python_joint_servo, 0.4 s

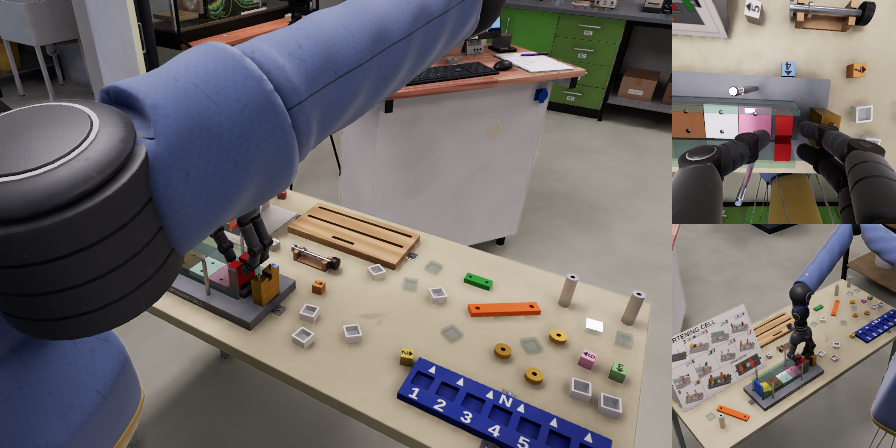R joints 102 25 -117 120 -68 0 -73, 608 -70 102, -1 -4 -100, -26 -96 4, 33, tips 0 -28 176, 15 27 178, -15 28 178. Torso joints 786. Base. Camera -160 -498 727, 81 24 -53, 29 -96 2
arm.servo_j([1.783, 0.438, -2.035, 2.089, -1.195, 0.000, -1.274])
arm.gripper.move(0.033)
arm.move_thumb(0.000, -0.028, 0.176)
arm.move_index(0.015, 0.027, 0.178)
arm.move_middle(-0.015, 0.028, 0.178)
torso.move(0.786)
base.move(0.000, 0.000, 0.000)

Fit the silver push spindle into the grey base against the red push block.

arm.servo_j([1.796, 0.441, -2.026, 2.095, -1.203, 0.015, -1.270])
